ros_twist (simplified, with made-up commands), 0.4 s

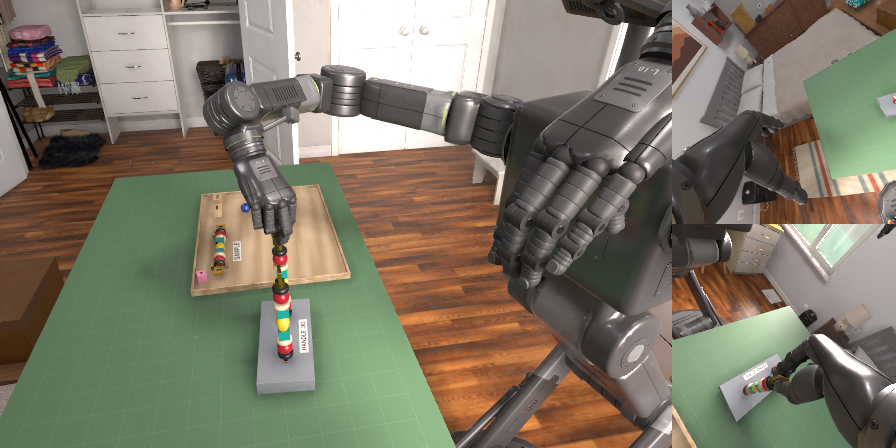R 455 -238 211, -1 -1 -100, -19 98 -1, 1, tips 14 37 124, 24 50 126, 6 54 125, -10 40 64, -21 39 58. L 363 218 439, 0 0 -100, -100 0 0, 96, tips 15 12 123, 21 -106 124, 4 -106 125, -13 -107 122, -28 -104 102. Base. Camera 665 437 643, -37 -78 -51, -91 43 0

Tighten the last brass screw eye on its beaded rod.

right_twist: {linear: {x: 0.001, y: -0.002, z: 0.001}, angular: {x: -0.02, y: 0.00, z: -1.79}}
right_gripper: {position: 0.000}
right_thumb: {thumb_x: 0.001, thumb_y: 0.005, thumb_z: -0.003}
right_index: {index_x: 0.000, index_y: -0.002, index_z: -0.001}
right_middle: {middle_x: 0.000, middle_y: -0.004, middle_z: -0.002}
right_ring: {ring_x: 0.000, ring_y: -0.001, ring_z: -0.011}
right_little: {little_x: 0.001, little_y: 0.000, little_z: -0.007}
left_twist: {linear: {x: -0.002, y: -0.001, z: 0.001}, angular: {x: 0.00, y: 0.00, z: 0.00}}
left_gripper: {position: 0.096}
left_thumb: {thumb_x: 0.000, thumb_y: 0.000, thumb_z: 0.000}
left_index: {index_x: 0.000, index_y: 0.000, index_z: 0.000}
left_middle: {middle_x: 0.000, middle_y: 0.000, middle_z: 0.000}
left_ring: {ring_x: 0.000, ring_y: 0.000, ring_z: 0.000}
left_little: {little_x: 0.000, little_y: 0.000, little_z: 0.000}
cmd_vel: {linear: {x: 0.000, y: 0.000}, angular: {z: 0.000}}
